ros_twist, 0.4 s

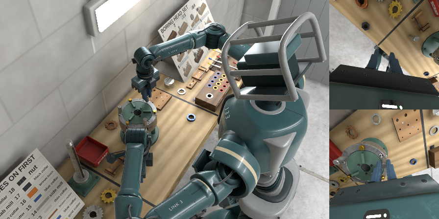R 506 -59 182, 0 0 -100, -24 -97 0, 14. L 313 270 199, 0 0 -100, 52 -85 0, 30. Base. Camera -70 725 1219, 35 -55 -76, -85 -53 0

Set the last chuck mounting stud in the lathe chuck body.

right_twist: {linear: {x: 0.002, y: 0.000, z: -0.001}, angular: {x: -0.01, y: -0.02, z: -2.12}}
right_gripper: {position: 0.000}
left_twist: {linear: {x: 0.000, y: 0.000, z: 0.000}, angular: {x: 0.00, y: 0.00, z: 0.00}}
left_gripper: {position: 0.030}
cmd_vel: {linear: {x: 0.000, y: 0.000}, angular: {z: 0.000}}
